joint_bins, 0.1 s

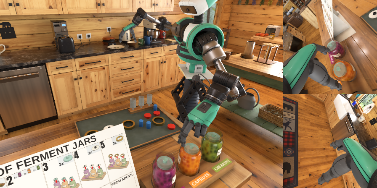R joints 93 64 -72 121 -110 89 -121, 433 -215 1273, 0 0 -100, 100 -7 0, 96, tips 15 -12 123, 21 106 124, 4 106 125, -13 107 122, -28 104 102. L joints -29 39 76 99 53 -86 -12, 169 705 1121, 0 0 -100, -82 -57 0, 96, tips 15 12 123, 24 -106 124, 6 -106 125, -10 -40 66, -21 -39 60. Torso joints 420. Base. Camera 371 1212 1547, -3 -89 -46, -100 3 1

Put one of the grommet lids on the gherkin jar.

128 128 128 128 128 128 128 255 128 128 128 128 128 128 128 128 128 128 128 128 128 128 128 130 130 121 131 127 128 134 199 128 125 128 128 131 128 128 131 128 128 128 128 128 128 128 128 128 128 128
